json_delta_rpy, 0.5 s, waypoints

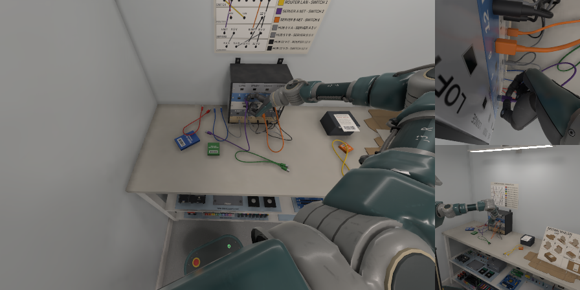R 599 -361 172, 81 57 -9, -14 5 -99, 0, tips 17 35 107, 19 56 109, 7 45 63, -10 43 56, -22 42 51. Base. Camera 119 -32 633, 53 -21 -82, -37 -93 0

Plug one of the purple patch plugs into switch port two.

{"arm": {"position": {"x": 4.2, "y": -2.3, "z": 1.1}, "rotation": {"roll": 0.8, "pitch": 1.2, "yaw": -0.5}, "thumb": {"thumb_x": 4.0, "thumb_y": 24.0, "thumb_z": -17.0}, "index": {"index_x": 5.0, "index_y": -23.0, "index_z": -20.0}, "middle": {"middle_x": 0.0, "middle_y": -0.8, "middle_z": -0.2}, "ring": {"ring_x": -0.1, "ring_y": -0.6, "ring_z": 0.2}, "little": {"little_x": 0.3, "little_y": 0.0, "little_z": 0.0}}, "base": {"forward": 0.1, "left": -0.1, "turn_left": 0.0}}
